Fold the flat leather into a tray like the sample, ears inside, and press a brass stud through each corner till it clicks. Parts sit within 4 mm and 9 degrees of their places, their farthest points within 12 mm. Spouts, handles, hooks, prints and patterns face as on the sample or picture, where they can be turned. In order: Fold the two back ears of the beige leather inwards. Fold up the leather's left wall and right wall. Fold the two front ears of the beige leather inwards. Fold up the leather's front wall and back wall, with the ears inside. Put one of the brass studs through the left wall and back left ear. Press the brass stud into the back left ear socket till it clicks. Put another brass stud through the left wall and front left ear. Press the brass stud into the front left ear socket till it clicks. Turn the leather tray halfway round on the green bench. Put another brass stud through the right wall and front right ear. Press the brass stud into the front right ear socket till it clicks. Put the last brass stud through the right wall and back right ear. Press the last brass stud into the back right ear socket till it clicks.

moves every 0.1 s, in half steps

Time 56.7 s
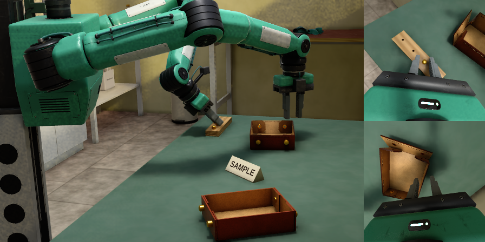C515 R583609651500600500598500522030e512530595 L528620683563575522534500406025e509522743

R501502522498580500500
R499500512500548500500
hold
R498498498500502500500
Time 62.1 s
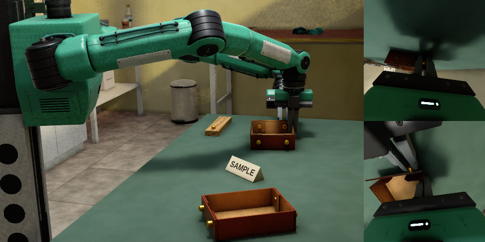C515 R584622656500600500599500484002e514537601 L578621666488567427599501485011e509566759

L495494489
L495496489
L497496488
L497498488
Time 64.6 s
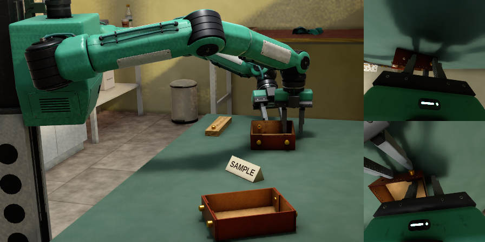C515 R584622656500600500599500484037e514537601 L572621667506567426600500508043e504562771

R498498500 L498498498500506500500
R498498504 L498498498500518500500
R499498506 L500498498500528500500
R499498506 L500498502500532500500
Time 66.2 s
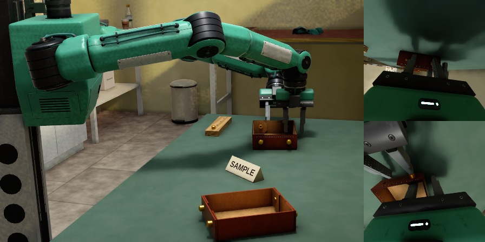C515 R586622657500600500598500481037e514538603 L573620668487567427599501483043e507566764

R496496537510506499500 L485496459
R494496539 L483498456494512499500
R494496539
hold
hold
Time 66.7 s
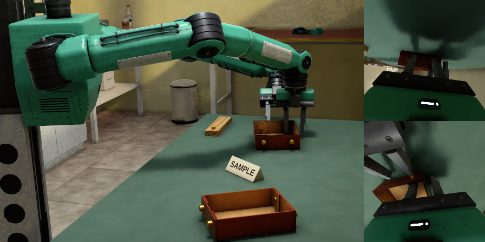C515 R586622657500600500598500480037e514539604 L573620667487567427598500482043e507566764

R491496525504498500500 L486502469498502500500
R489496511500494500500 L490504481502496500500
R488496503500496500500 L493504493502498500500
R491496495 L496498502
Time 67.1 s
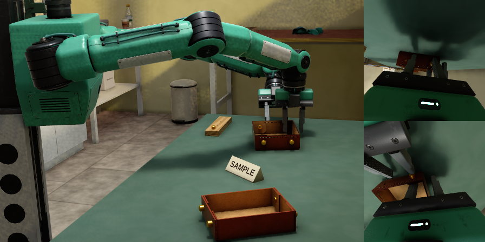C515 R585622658500600498599500485037e514538604 L572621667490568427599500486043e506565765

R495492491 L498490518
R497484488 L496476535502504498489
R495472493 L478450533515512488500
R495462493 L456430523531520474485
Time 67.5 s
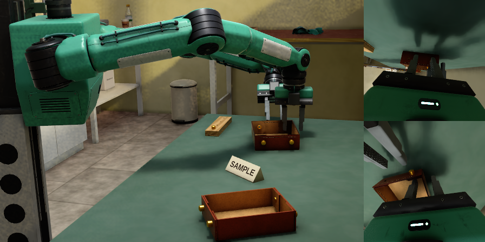C515 R584619656500600500599500484037e513536601 L571616673489571430598498482032e505561769

R493452493e496476502 L438434519542528465500
R489448495 L425454527546530463500
R474458503 L412478540548532462500e477406525
R457474507500500500497 L403494549550532460500
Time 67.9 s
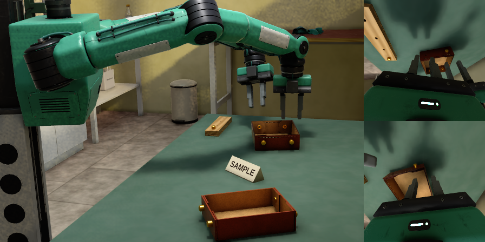C515 R582610656500600500599500484037e512528599 L556606679499591458589482458028e501540775

R444488506 L395500550550532460500
R440496505 L392500541550532462500
R438500507 L396498520550534462500
R439500509 L409496494550534462500
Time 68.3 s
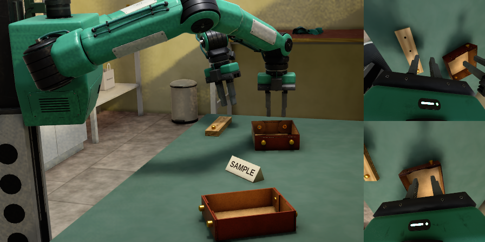C515 R570609658500600500599500484034e509521594 L534607687521597489570478432028e496524777

R440502507 L439496463550532460500e533434387
R444502506500498500496 L469500439550530460500e547444348
R450502504 L486514431548530462500e547466330
R458500505 L489530439544528465500e539490334
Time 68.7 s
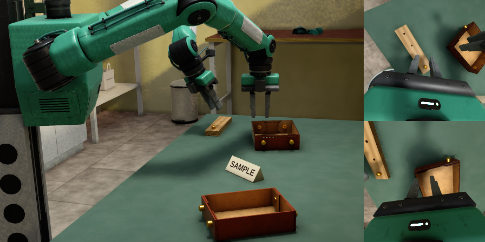C515 R559609660500600500599500485030e507516592 L526608678548586515546489412028e504512749

R466500506 L489536459533522474500e525506370
R475498507 L487534475522516481500
R486498504 L491520491511508491500
hold
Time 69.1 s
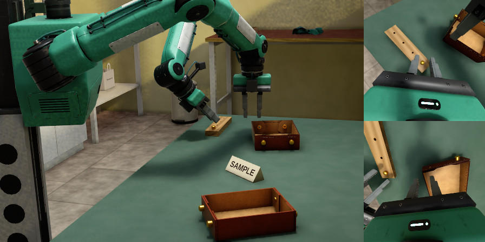C515 R554610660500600500599500485030e506514591 L524614671562575523534500406028e507514728

hold
R498498500 L498498502500500500500
L498500500500500500497
L498508502
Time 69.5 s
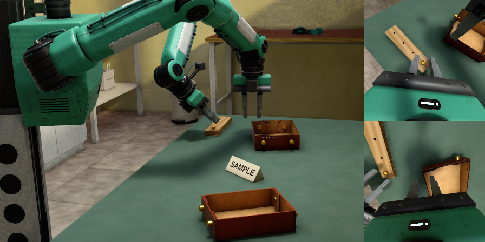C515 R554610660500600500599500485030e506514591 L524614672563575523534500406025e507514728

L498518504
L498520504
L498518502
L498514500
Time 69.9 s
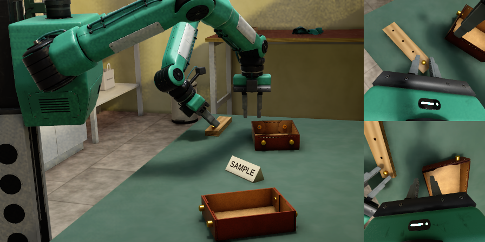C515 R554610660500600500599500485030e506514591 L524618672562575523534500406025e509517728

L498510500
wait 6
L498500502
hold
hold
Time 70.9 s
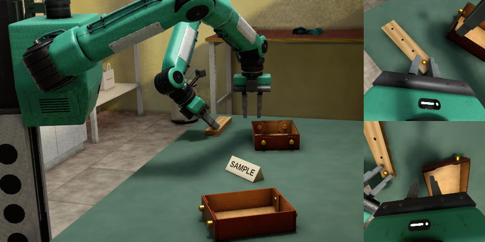C515 R554610660500600500599500485030e506514591 L524620672563575523534500406025e509518727

hold
L498500500500500500475
hold
hold
hold
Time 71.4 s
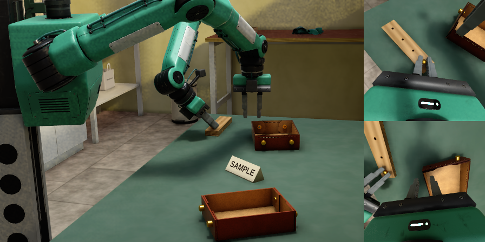C515 R554610660500600500599500485030e506514591 L524620672563575523534500406011e509518727

R498498498500498500500 L500494500
R499498494500492500500 L500484500
R499502492500488500500 L498470502498500500500
R497510492502488500500 L498456502496498502500e487470524
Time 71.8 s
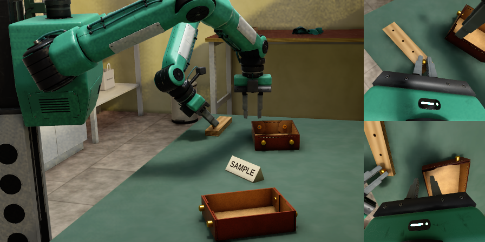C515 R554610659500600500599500489030e506514590 L524617672562575522534500406011e508516729

R498518496502492500497 L503448510485488512500e483468558
R500524498 L506446519468478524500e478484607
R500528500498500500497 L504456536455470533500e472504644
R498530502 L497478547452468536500e467524655
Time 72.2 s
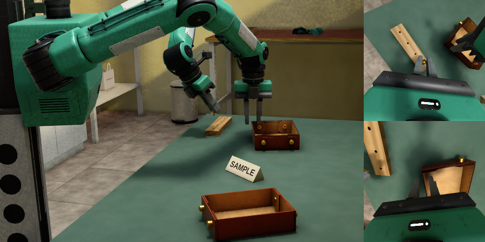C515 R554614659500600500600500493024e508517590 L525608675551584516545490411011e504512748

R498526502500500498495 L503494544450466536500
R498522500 L516502532452466536500
R498518498500500500495 L534500518450466538500
R498514498 L551500502452468538500
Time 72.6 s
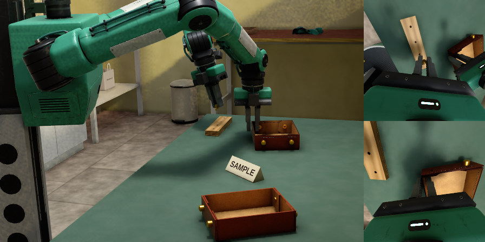C515 R554620659500600500600500493014e509520591 L529606683522597489572477435011e497523775

R498508498500500500495 L563500491452468536500
L570498482452466536500
R498498498500500500492 L570498478450466536500
L568500476450466536500
